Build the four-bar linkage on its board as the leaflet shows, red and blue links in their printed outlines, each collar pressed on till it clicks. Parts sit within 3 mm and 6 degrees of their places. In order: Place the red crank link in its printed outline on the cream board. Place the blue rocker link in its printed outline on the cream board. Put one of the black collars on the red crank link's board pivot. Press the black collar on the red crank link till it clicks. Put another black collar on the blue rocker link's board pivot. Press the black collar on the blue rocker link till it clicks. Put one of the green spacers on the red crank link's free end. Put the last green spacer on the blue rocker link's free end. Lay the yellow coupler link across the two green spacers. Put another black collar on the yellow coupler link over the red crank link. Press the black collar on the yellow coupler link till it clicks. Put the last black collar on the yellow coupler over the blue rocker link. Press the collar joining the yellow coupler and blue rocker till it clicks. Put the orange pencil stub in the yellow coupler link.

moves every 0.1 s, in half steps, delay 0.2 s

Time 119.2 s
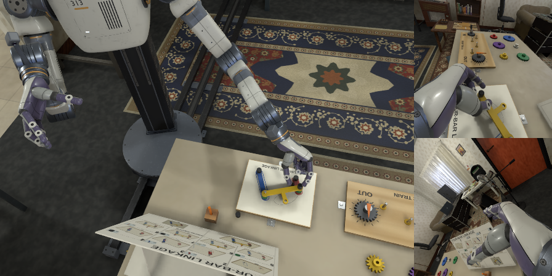C555 R402631357585521452450507414096t515488623i521606624m504606625r487607622l472604602e349695427 L544718353490573432401500515016t515475624i515432625m507457572r490461562l478460557e502695470

L404496469510510497500m500499502r500500502e475508473
L402500469510510497500e470508469
L400504468508510499500r500499501l500501501e463510466
L403510467508510499500r500499501e461508465
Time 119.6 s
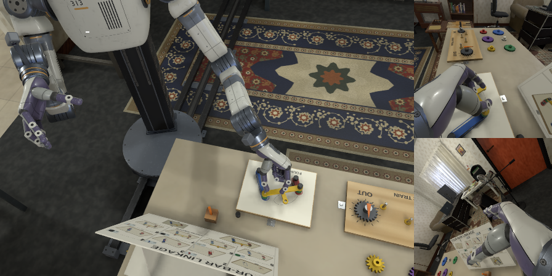C555 R402631357585521452450507414096t515488623i521606624m504606625r487607622l472604602e349695427 L525717348487577438402500521016t515475624i515431625m507457574r490461565l479460558e497697465

L406514470508508499500e461508465
L417520472508508499500
L432524478507508497500
L456526486
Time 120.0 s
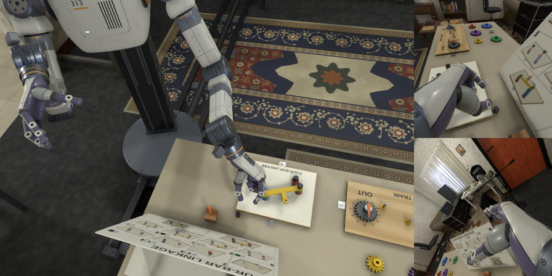C555 R402631357585521452450507414096t515488623i521606624m504606625r487607622l472604602e349695427 L505719341484581444404500527016t515475624i515431625m507456574r490460566l478461559e489699458

L476522493503502500500
L490514497
hold
hold
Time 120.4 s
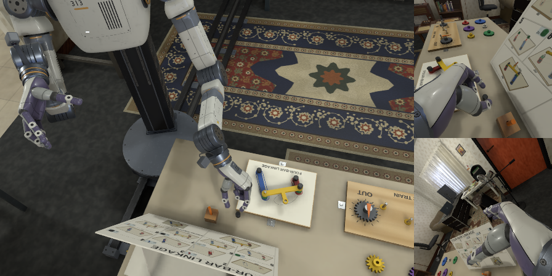C555 R402631357585521452450507414096t515488623i521606624m504606625r487607622l472604602e349695427 L497724339483583447405500530016t515475624i515431625m507456574r490460566l478461559e484700455

hold
L510512497
L519524494
L518536496
L510544497
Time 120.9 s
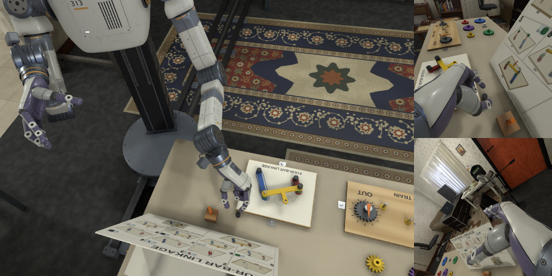C555 R402631357585521452450507414096t515488623i521606624m504606625r487607622l472604602e349695427 L497725339483583447405500530016t515475624i515431625m507456574r490460566l478461559e484700455

L503540500
L500528500
L499514502
hold
